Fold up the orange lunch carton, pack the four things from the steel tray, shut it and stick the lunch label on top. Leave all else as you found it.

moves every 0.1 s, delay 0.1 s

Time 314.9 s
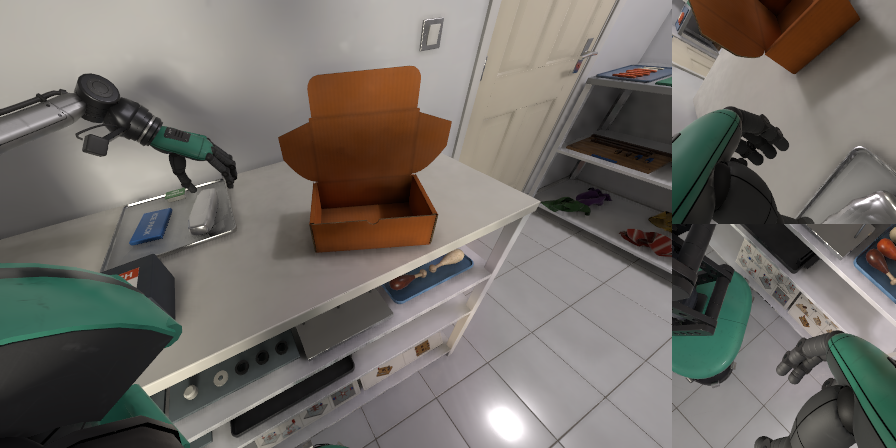C541 R598597247506588453433539563060t515509624i524585625m506585625r491541566l478539559e616548173 L417569368494598521402498478067t515494624i521413625m504412625r487412621l473414610e383527275 E532533

L456506524507494503500
L456506524507494502500
L457506524508494502500
L457507524508494502500
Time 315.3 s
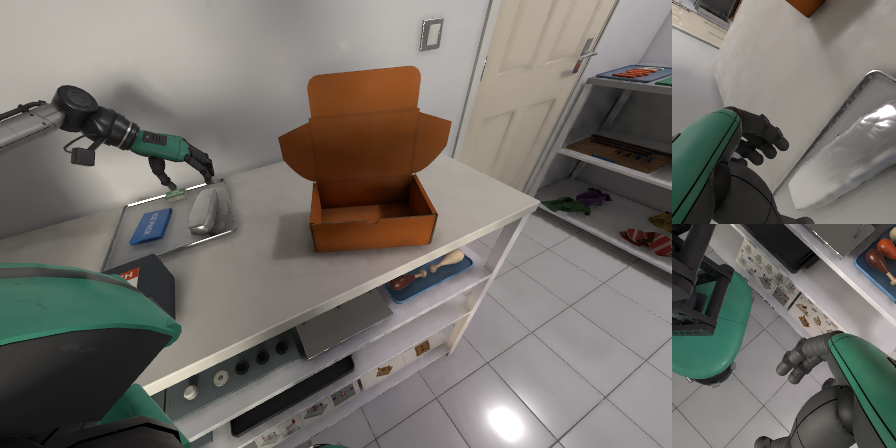C541 R598597247506588453433539563060t515509624i524585625m506585625r491541566l478539559e616548173 L400571377489595529405498470067t515494624i521413625m504412625r487412621l473414610e383528277 E532533

L459506523507494502500
L466505519506495502500
L475504514504496502500
L487502508503497501500
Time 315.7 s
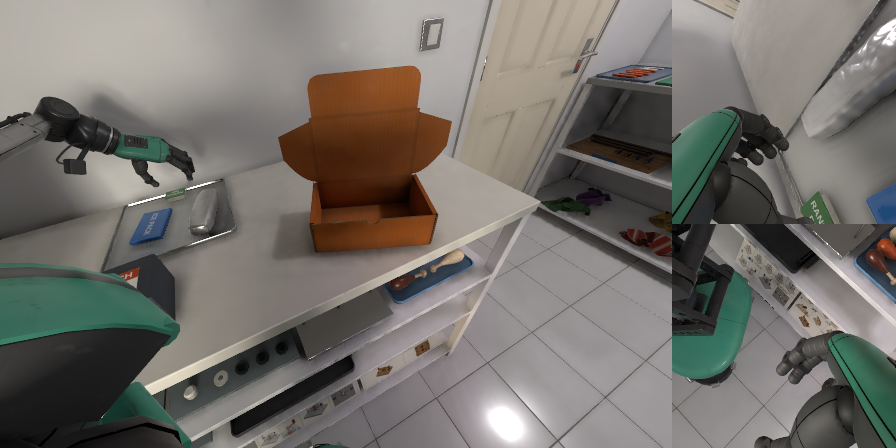C541 R598597247506588453433539563060t515509624i524585625m506585625r491541566l478539559e616548173 L382574388484591538408500461067t515494624i521413625m504412625r487412621l473414610e386532284 E532533

L496500503
hold
hold
L494508504
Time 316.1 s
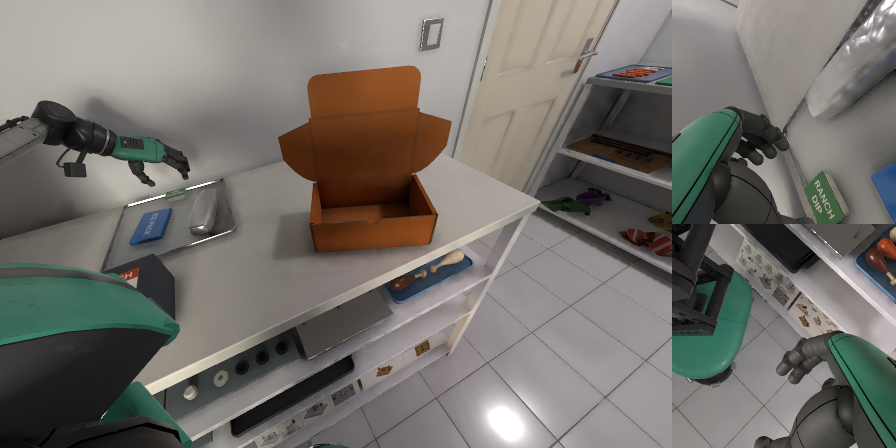C541 R598597247506588453433539563060t515509624i524585625m506585625r491541566l478539559e616548173 L380575389483590539409500460067t515494624i521413625m504412625r487412621l473414610e386532284 E532533

L488518508
L489524509
L492524507
L495521503
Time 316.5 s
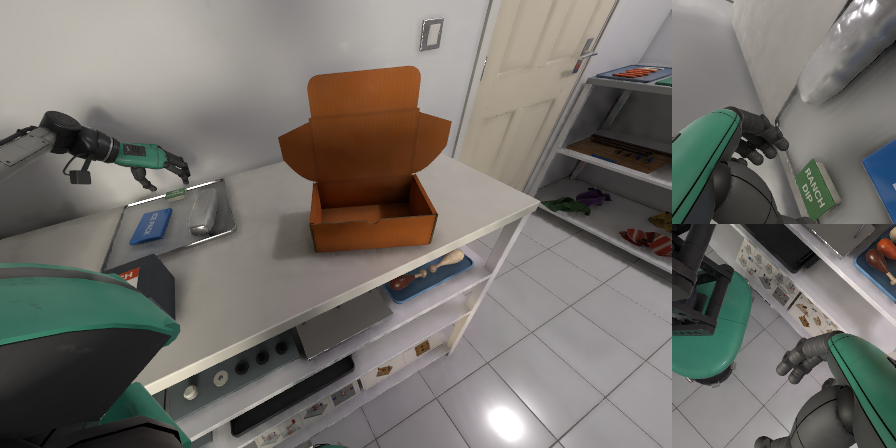C541 R598597247506588453433539563060t515509624i524585625m506585625r491541566l478539559e616548173 L376581392483591539409500460067t515494624i521413625m504412625r487412621l473414610e389535289 E532533

L498517500
L500514500
L500511500
L500506500
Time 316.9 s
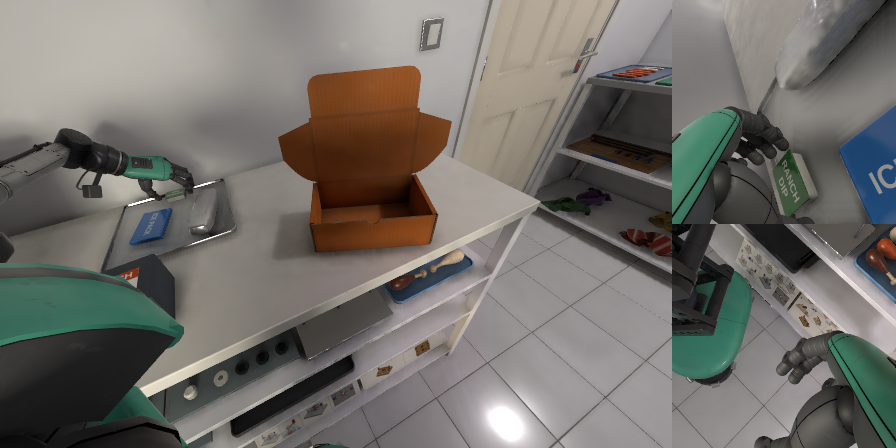C541 R598597247506588453433539563060t515509624i524585625m506585625r491541566l478539559e616548173 L375589393483590539409500460067t515494624i521413625m504412625r487412621l473414610e390537291 E532533

hold
hold
Lt500497500i501503500m500503500r500503500l499498499
Lt500495500i501505500m500505500r500505500l499500499
Lt500495500i501505500r500505500l499500499
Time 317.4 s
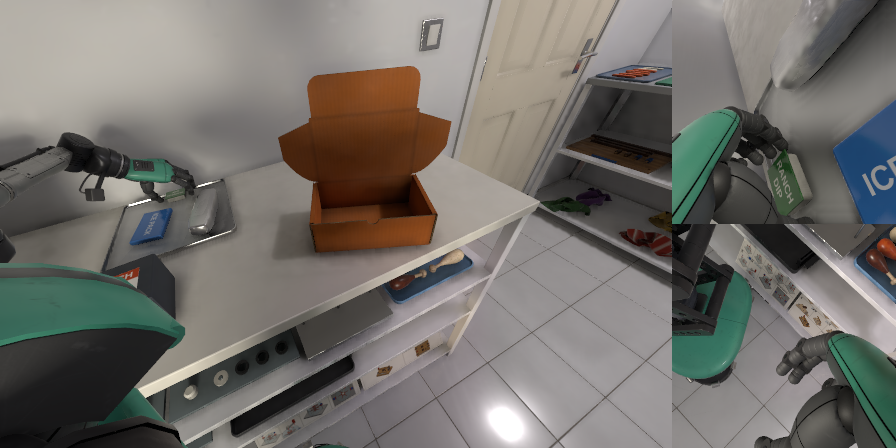C541 R598597247506588453433539563060t515509624i524585625m506585625r491541566l478539559e615548174 L375590393484590539409501460065t515493624i520413625m504413625r487414621l473415610e390537291 E532533

L499503500t500495500i501505500m500505500r500505500l499499499
Lt500496500i501506500m500505500r500505500l499497498
Lt500496500m500505500r500505500l499497498
Lt500496500m500505500r500505500l499492498
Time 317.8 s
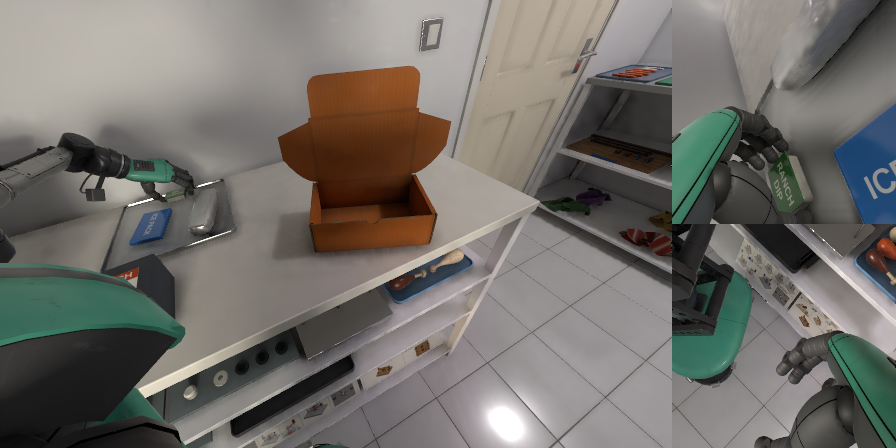C541 R598597247506588453433539563060t515509624i524585625m506585625r491541566l478539559e615548173 L375590393484590540409501460055t515487624i520414625m504420625r487420621l473418611e390537291 E532533

Lt500496500i501506500m500505500r500505500
Lt500501500m501500500r500505500
Lm500499500r500505500
Li501506501r500505500
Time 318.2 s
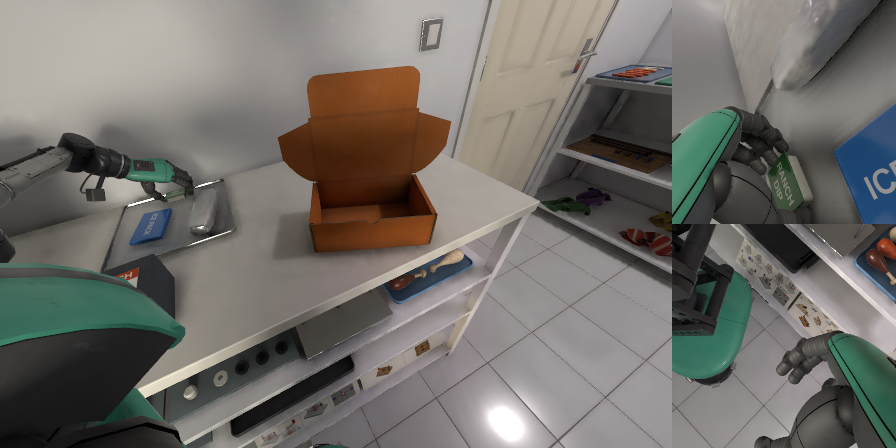C541 R598597247506588453433539563060t515509624i524585625m506585625r491541566l478539559e615548173 L375590393484590540409501460052t515486624i520416625m504422625r487426621l472410609e390537291 E532533

Lr500505500
Lr500505500
Li501504500r501500500
Lr500499500
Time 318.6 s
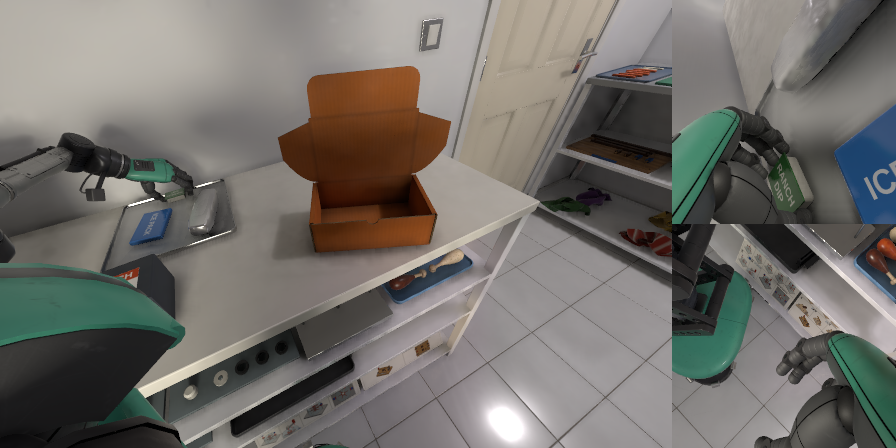C541 R598597247506588453433539563060t515509624i524585625m506585625r491541566l478539559e615548174 L375590393484590540409501460053t515487624i520417626m504422625r487431622l472410609e390537291 E532533

hold
Lt500496500i501501500m500501500r500494500
Lt500489499i501505500m500503499
Lt501483498i501509500m500505499
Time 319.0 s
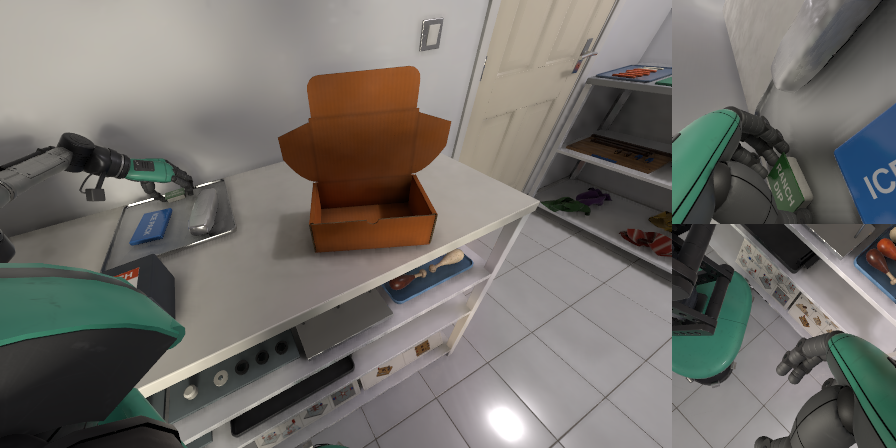C541 R598597247506588453433539563060t515509624i524585625m506585625r491541566l478539559e615548174 L375590393484590540409501460053t515487624i520416625m504422625r487429622l472410609e390537291 E532533

Lt501484498i501510500m501506499r500500499
L498502500i501512499m501510498r500503499
L498497500t499488498m501513498r500502500
L498489500t499487497m500513497
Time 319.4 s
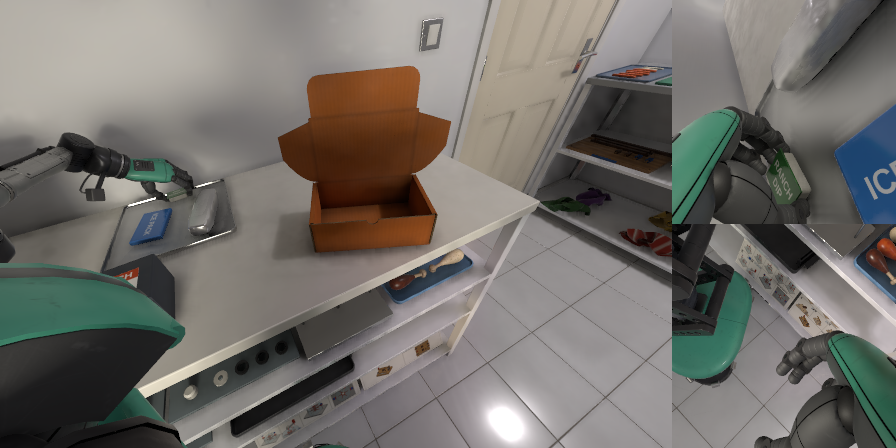C541 R598597247506588453433539563060t515509624i524585625m506585625r491541566l478539559e615548174 L375590393484590540409501460045t517479624i520419625m504420626r488426621l472410609e390537291 E532533

L500472500r500501500
L501461500t499484497i500505500m500510498r500502500
L500471499
L500489500
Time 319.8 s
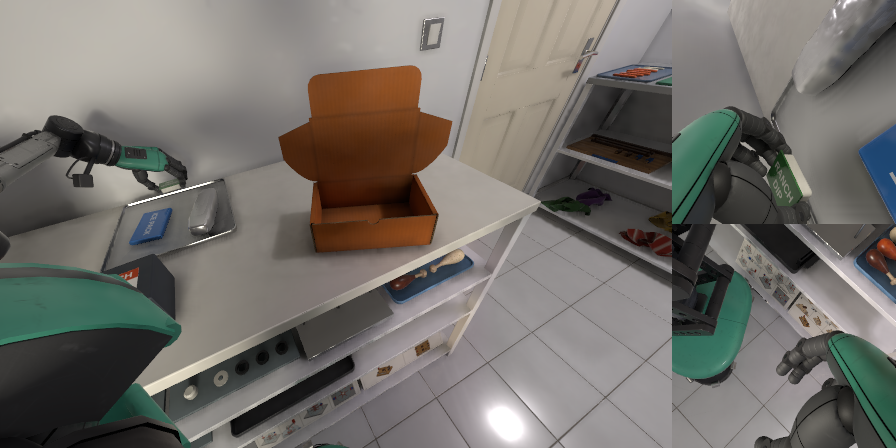C541 R598597247506588453433539563060t515509624i524585625m506585625r491541566l478539559e616548173 L375578393483590539409500460044t516481624i521422625m504422626r488428621l472410609e390535290 E532533

hold
hold
hold
hold
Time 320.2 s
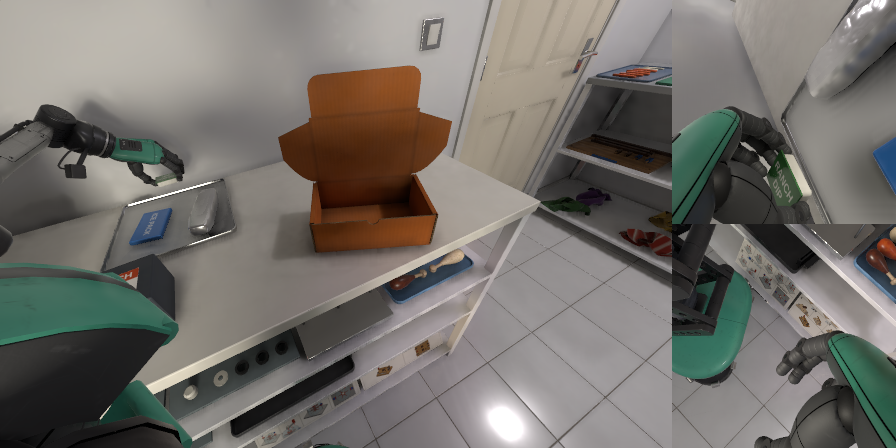C541 R598597247506588453433539563060t515509624i524585625m506585625r491541566l478539559e616548173 L375577393483591539409500460044t516481624i521422626m504422626r488428622l472410609e390535291 E532533

L517487491500501500500
L534477482i500506499r500502500l500501500
L543477475500502500500
L545484473500504500500e487489469
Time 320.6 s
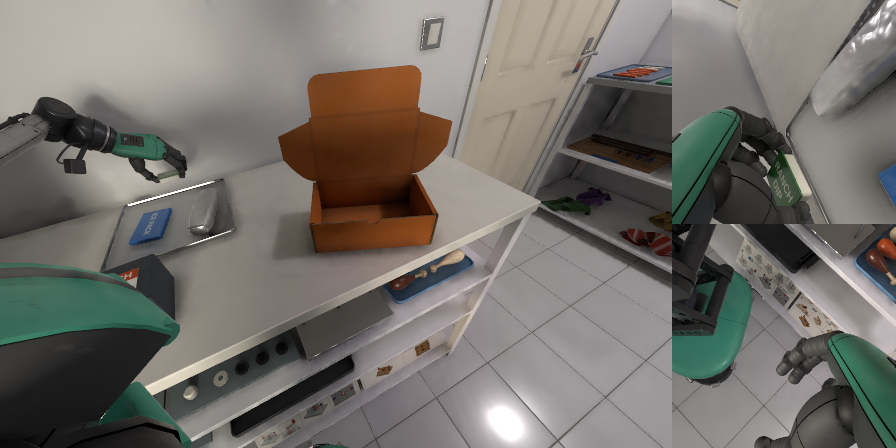C541 R598597247506588453433539563060t515509624i524585625m506585625r491541566l478539559e616548173 L384571388483590539408500460044t516481624i521422625m504422626r488428622l472411609e384530280 E532533

L546491473499506499500l500501500
L547496474499508499500
L547498474499508499500
L547498473500508499500l500502500
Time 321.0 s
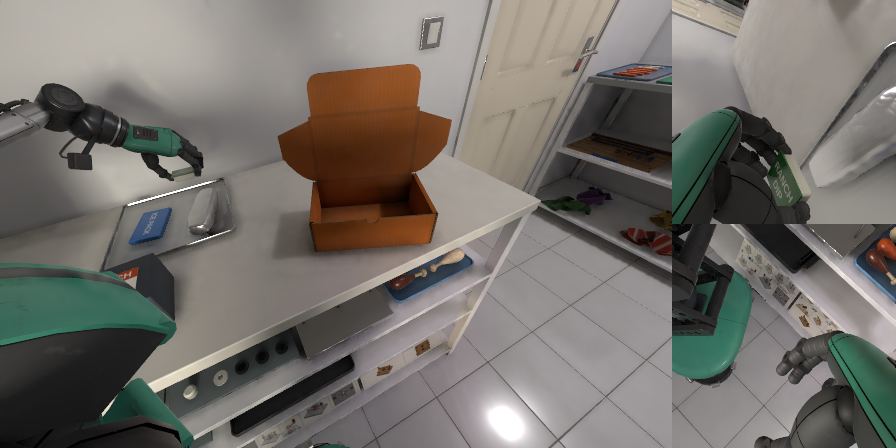C541 R598596246506588453433539563060t515509624i524585625m506585625r491541566l478539559e616548173 L404567377486590540405499469044t516481624i521422625m504422626r488428622l472412609e381526270 E532533

L548498472500508499500
L548498473500508499500
L547498474499508499500
L547498474499508499500l500501500
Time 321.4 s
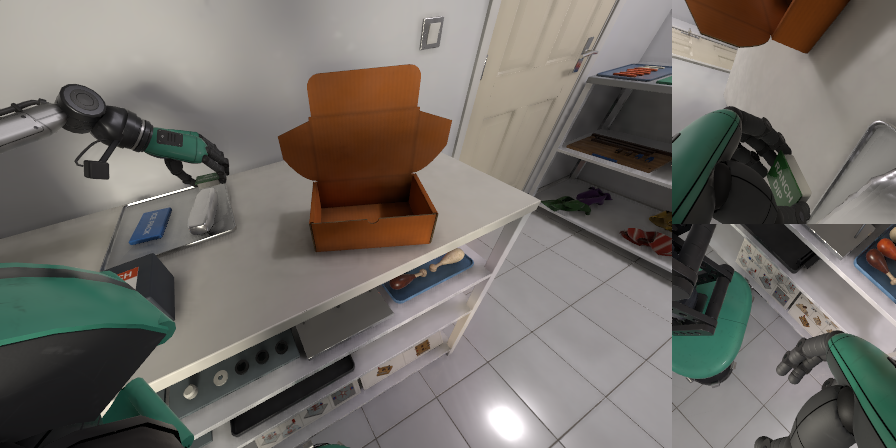C541 R598596247506588453433539563060t515509624i524585625m506585625r491541566l478539559e616548173 L422567367490590542402499479044t516481624i521422625m504422626r488428622l472414609e380524265 E532533

L547498473500508500500
L547498474500508500500
L548498476499507499500
L549499480499506499500l500501500
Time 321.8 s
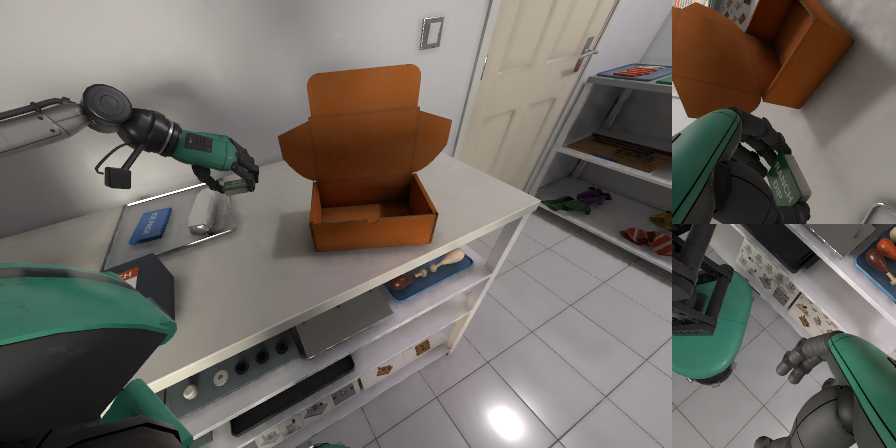C541 R598596247506588453433539563060t515509624i524585625m506585625r491541566l478539559e616548173 L445566355495590543400499491044t516481624i521422625m504422626r488428622l472415609e380523265 E532533

L551499489500505499500
L553499497500503500500
L554500503
L554500506
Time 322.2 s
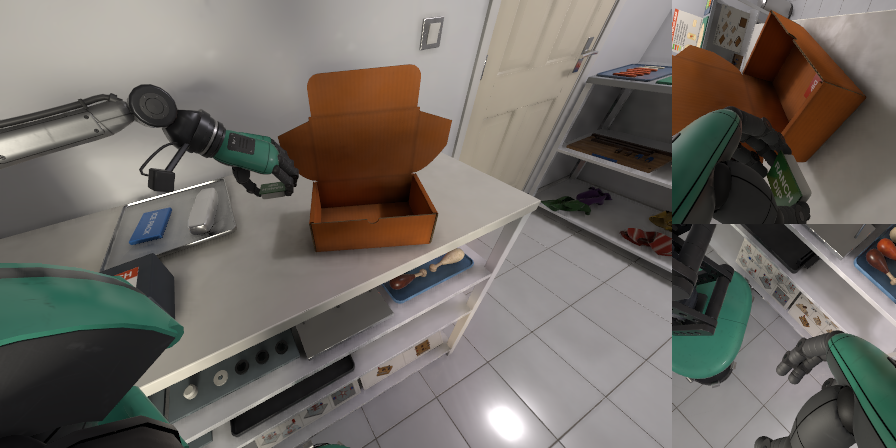C541 R598596247507588453433539563060t515509624i524585625m506585625r491541566l478539559e616548173 L464566351498591542400499497044t516481624i521422625m504422626r488428622l472416609e383525274 E532533

L553500508m501511497l500501500
L552503508
L545515509
L535529509
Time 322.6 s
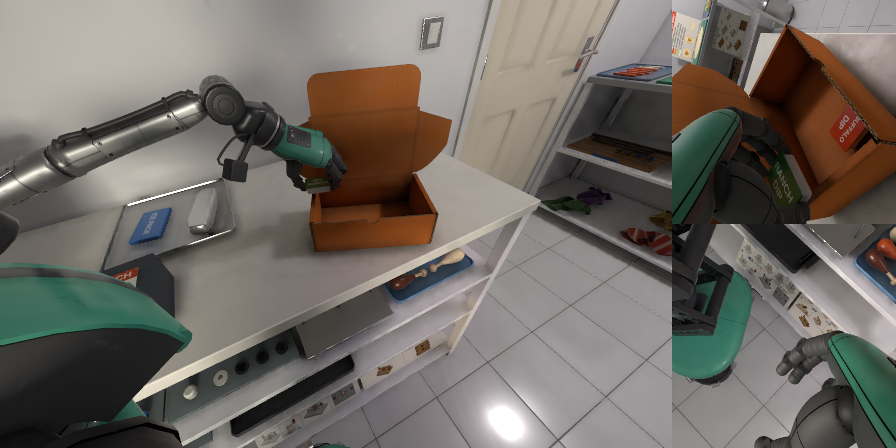C541 R598596247507588453433539563060t515509624i524585625m506585625r491541566l478539559e616548173 L489567355498591542400500497044t516481624i521422625m504423626r487428622l472417609e396540299 E532533

L520541508
L506546507
L499540506
L498530504t500488498i500504500m500508498l500501500
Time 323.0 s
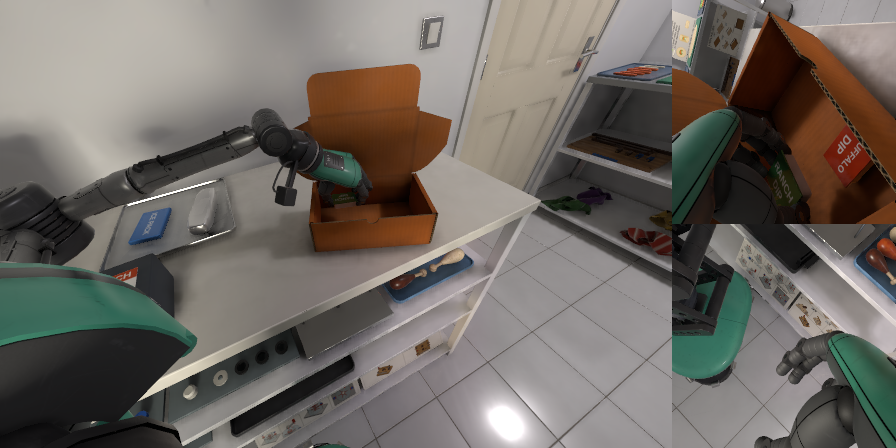C541 R598596246506588453433539563060t515509624i524585625m506585625r491541566l478539559e615548173 L497582358498591542400499497044t516481624i521422625m504423626r487428622l472417609e399545302 E532533

L499516502t500496500i500501500m500503500r500501500
Lt500501500i500499500m500499500r500499500l500499500
L499502500t500501500i500498500r500498500l500498500
Lt500501500i500497500m500498500r500497500l500497500
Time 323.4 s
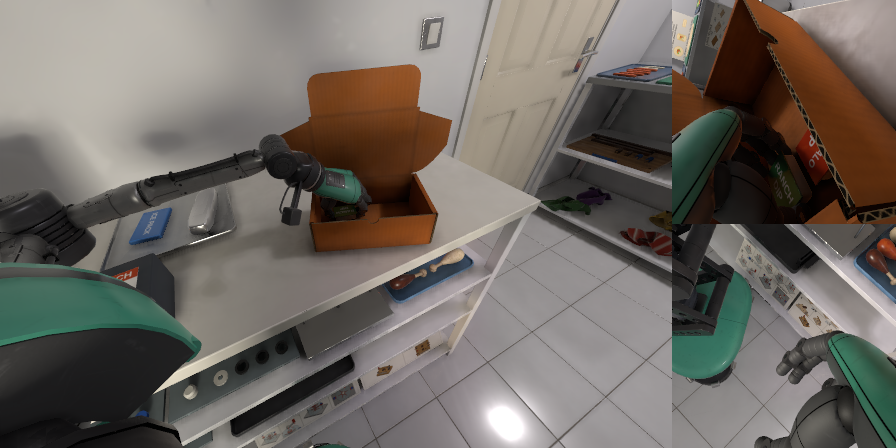C541 R598596247506588453433539563060t515509624i524585625m506585625r491541566l478539559e616548173 L497589359499591543400500497047t516484625i520422625m504421626r487428622l472417609e399546302 E532533

Lt500501500i500496500m500497500r500497500l500497500
Lt500505500i501494501m500496500r500494500l501498500
Li501493501r500491500l500498500
Lt499503500i501492501l500501500
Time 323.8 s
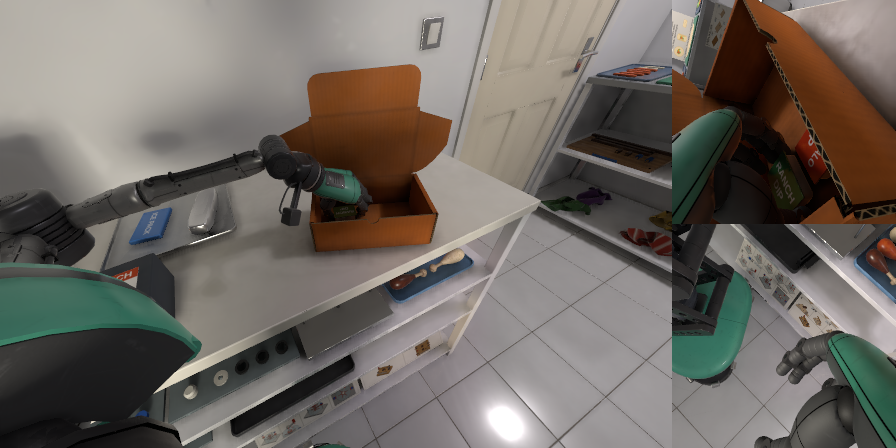C541 R598596247506588453433539563060t515509624i524585625m506585625r491541566l478539559e616548173 L497589359499590543400500497054t516488625i520420625m504418626r487421622l473413609e399546302 E532533

Li501492500l500502500
Li502492500r500499500
hold
hold
L500480497i502495499m500501499
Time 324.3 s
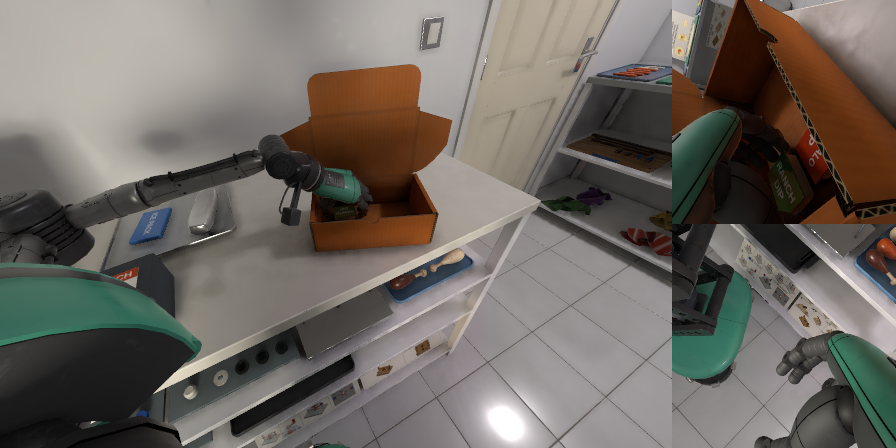C541 R598596247506588453433539563060t515509624i524585625m506585625r491541566l478539559e616548173 L497589359499590543400500497058t515489625i521415626m504417626r487417622l473415609e399546302 E532533

L499459493t500504500i502492499m500497500r500496500l500496500e497488499
L494448491499500500500t500510500i500492500m500491500r500491500l501495500
L485451489498499500500t500515500i499490500m500485500r500486500l500491498
L471463488495498500500t500513500m500487500r500487500l500490496
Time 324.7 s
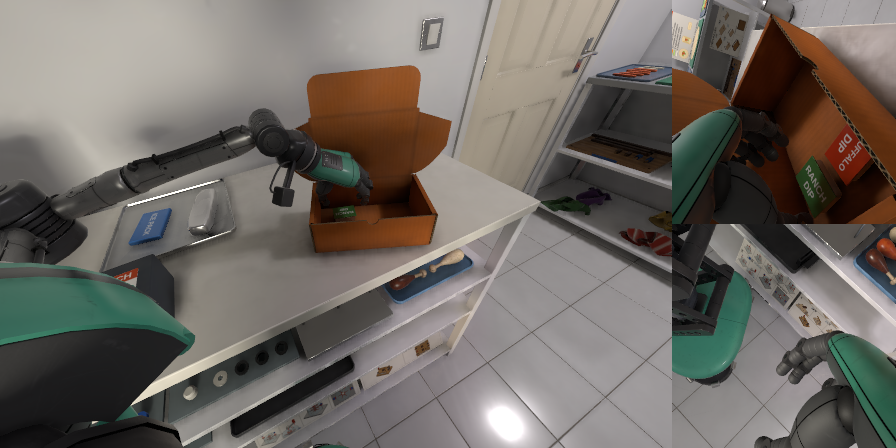C541 R598597247506588453433539563060t515509624i524585625m506585625r491541566l478539559e615548173 L495573356499591542400500497072t515495625i522405625m504411626r487411622l473410609e397541300 E532533

L458475490493497500500i499497500l499491496
L451485490492496500500
L448490490492495500500
L446493492492493499500e480477457
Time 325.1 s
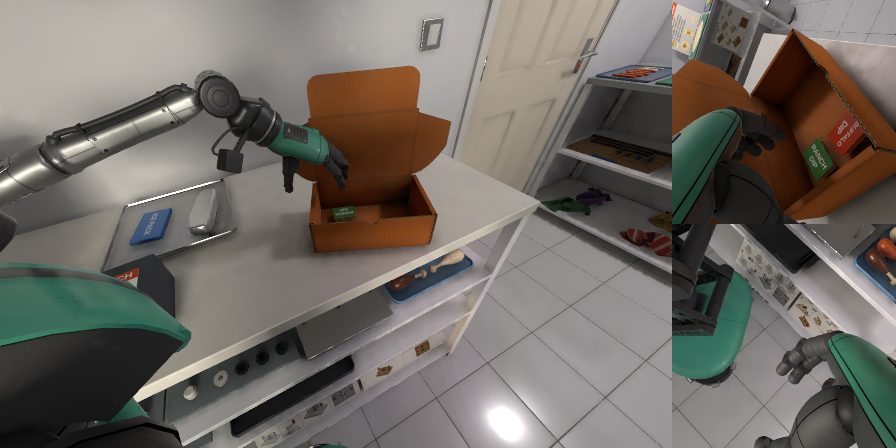C541 R598597247506588453433539563060t515509624i524585625m506585625r491541566l478539559e616548173 L478564351497594533400500492090t515506625i521400625m504401626r487400622l472402606e387529285 E532533

L447494496492491498500l500498499
L449496502493487498500
L453498506493483498500
L458498509494481498500
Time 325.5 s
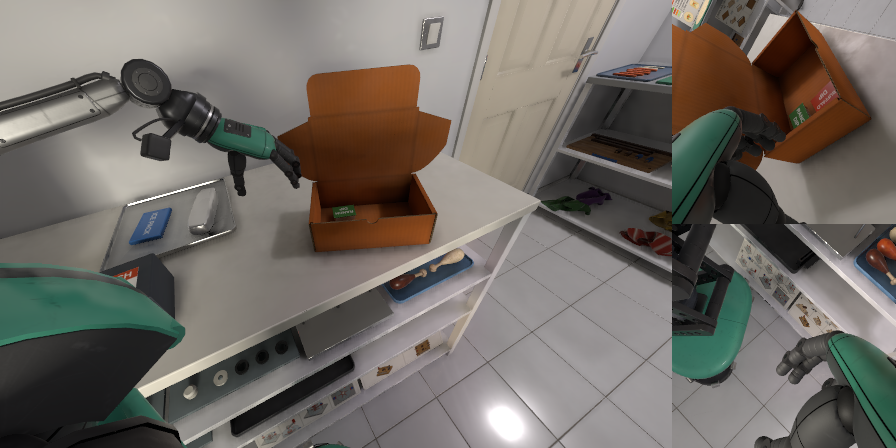C541 R598596247506588453433539563060t515509624i524585625m506585625r491541566l478539559e616548173 L456561349496597523403502476090t515506625i521400625m504401626r487400622l473402605e382522269 E532533

L463498510495481498500
L466499511496481498500
L467500511497482498500
L466499512497482498500
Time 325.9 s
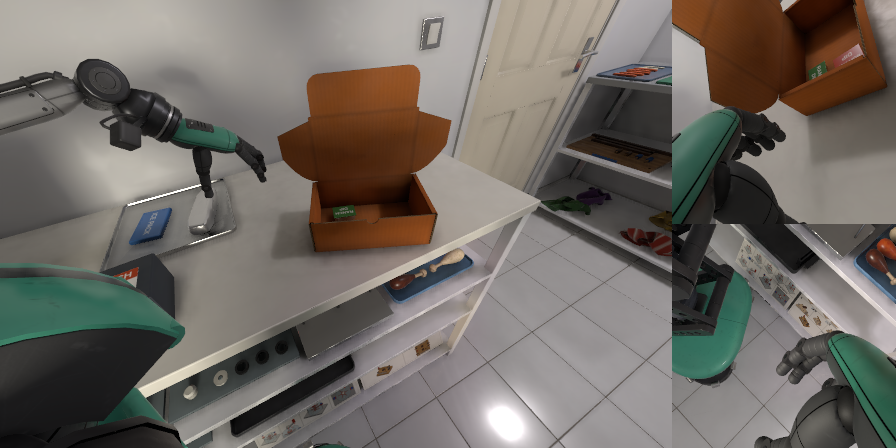C541 R598596247506588453433539563060t515509624i524585625m506585625r491541566l478539559e616548173 L440561353495599515413503450090t515506625i521400625m504401626r487400622l473402605e381519263 E532533

L466499511496481498500
L466499511496481498500
L467499511496482498500
L467499511497482497500
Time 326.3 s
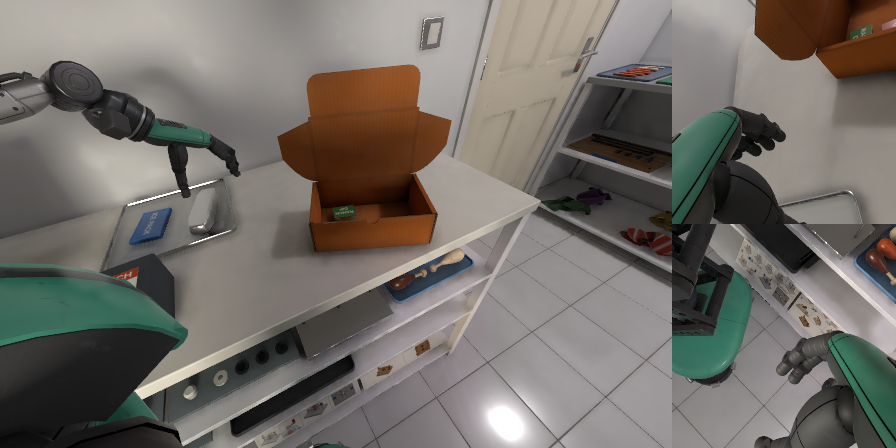C541 R598596247506588453433539563060t515509624i524585625m506585625r491541566l478539559e616548173 L425561358496600508430503428090t515506625i521400625m504401626r487400622l473402605e381517260 E532533

L468500510497481498500
L471500509497481498500
L475500507498481499500
L478501506499481499500
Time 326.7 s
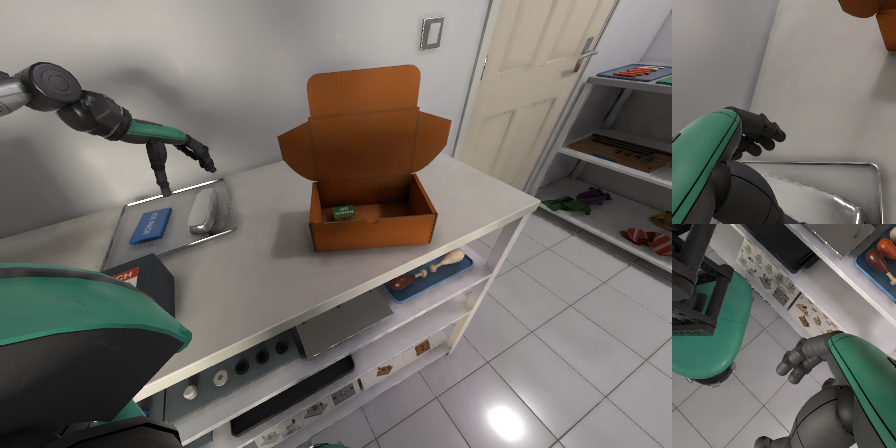C541 R598596247506588453433539563060t515509624i524585625m506585625r491541566l478539559e616548173 L412561361499600502453501412090t515506625i521400625m504401626r487400622l473402605e382514258 E532533

L481501505499481500500
L483502503499481500500
L485503503499481500500
L486503502500481500500
